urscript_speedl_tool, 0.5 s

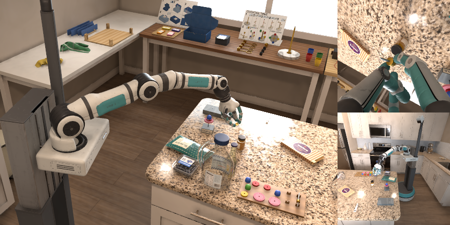R 392 1016 1577, 46 89 -2, -30 17 94, 40, tips 0 28 99, 14 -7 149, 18 25 147, -15 20 147, -14 -6 149. Base. Camera 1204, 2 52 85, 100 -4 0

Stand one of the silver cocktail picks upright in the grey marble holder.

speedl(in_tool([0.000, 0.006, 0.000, 0.00, 0.00, 0.00]), a=5)
rq_move(191)
set_thumb([0.000, 0.000, 0.000])
set_index([0.000, 0.000, 0.000])
set_middle([0.000, 0.000, 0.000])
set_ring([0.000, 0.000, 0.000])
set_little([0.000, 0.000, 0.000])
set_base([0.015, 0.184, 0.008])
